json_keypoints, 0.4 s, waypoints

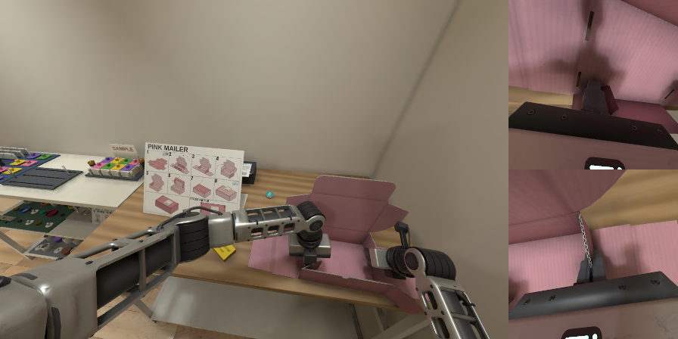R 499 -281 26, 53 7 -84, 14 -99 0, 2. L 423 -80 23, -6 -16 -99, 10 -98 15, 0. Base. Camera 124 20 573, 80 20 -57, 24 -97 0
{"right": {"points": [435.2, -289.2, 127.2, 497.3, -269.7, 25.7, 500.3, -291.7, 25.8]}, "left": {"points": [430.0, -60.9, 141.7, 423.9, -89.6, 24.9, 421.9, -69.9, 21.9]}, "base": [0.0, 0.0, 0.000]}

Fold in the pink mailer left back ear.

{"right": {"points": [437.1, -287.7, 119.4, 495.1, -270.1, 15.4, 497.9, -289.9, 15.5]}, "left": {"points": [430.9, 47.1, 151.2, 451.4, -3.0, 43.6, 449.3, 15.5, 36.4]}, "base": [-0.1, 0.1, 0.000]}
